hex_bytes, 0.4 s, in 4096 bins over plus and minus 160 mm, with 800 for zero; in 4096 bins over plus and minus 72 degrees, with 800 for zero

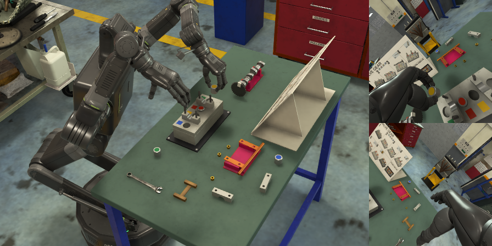R -112 880 1107, 0 100 0, 97 0 -24, 96, tips 15 -12 123, 21 106 124, 4 106 125, -13 107 122, -28 104 102. L 39 1091 1427, 0 100 0, -82 0 58, 22, tips 15 -27 125, 23 -64 125, 6 -64 126, -10 -43 56, -22 -42 51. Camera 2119, -5 67 74, 100 7 0

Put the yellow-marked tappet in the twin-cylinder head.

7F9801802800800800000800800800800800800800800800800800800800800800B9298489D7F8803740EDB800800800800800800800800800800800800800800800
